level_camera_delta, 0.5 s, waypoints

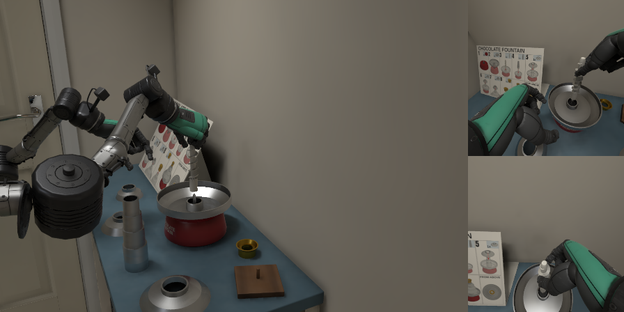R -106 309 972, -8 83 55, 99 0 15, 11, tips 15 28 124, 15 63 125, 6 45 63, -10 43 56, -22 42 51. L -246 356 975, 46 85 -25, -49 1 -87, 41, tips 15 -8 125, 15 -85 126, 6 -44 74, -10 -40 66, -22 -39 59. Base. Camera 567, 0 33 94, 100 0 0

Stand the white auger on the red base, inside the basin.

R501512499500500499489t501515496i502487496r500500500l500500500 L500500500t500500500i500500500m500500499r500500499l501500499 B500500500
